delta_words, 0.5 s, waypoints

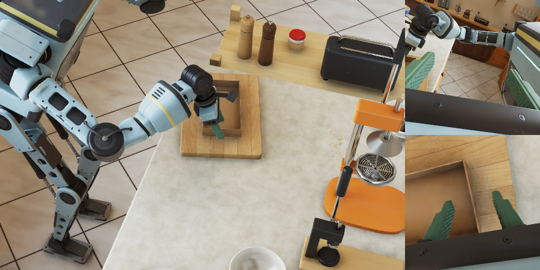R 111 1501 1398, 37 93 1, -2 1 -100, 59. L -44 1267 1761, -30 7 -95, -95 -14 29, 110. Camera 1566, 3 74 67, 100 -4 0

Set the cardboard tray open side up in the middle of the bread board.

R left 37 up 83 near 1 tipaway 0 open 51 L right 0
